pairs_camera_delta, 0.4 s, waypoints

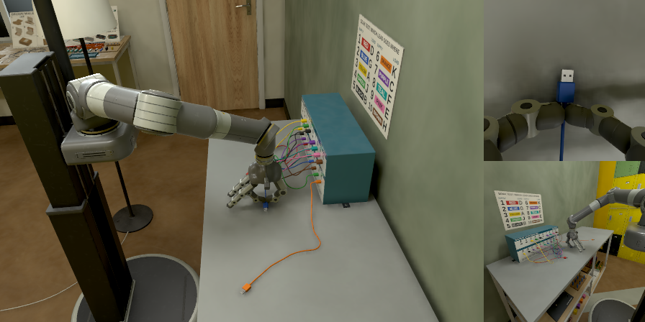R 85 143 1359, 5 83 56, -100 3 5, 0, tips 0 -12 158, 30 125 157, 0 9 161, -30 125 157. Base. Camera 893, -5 -83 -55

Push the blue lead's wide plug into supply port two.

position x=-1 y=-11 z=-7 rotation rx=-8.2 ry=+0.3 rz=+0.4 thumb thumb_x=+0 thumb_y=+14 thumb_z=-9 index index_x=+0 index_y=-7 index_z=+6 middle middle_x=+0 middle_y=-22 middle_z=-15 ring ring_x=+0 ring_y=-7 ring_z=+6 | base forward=+0 left=+0 turn_left=+0.0
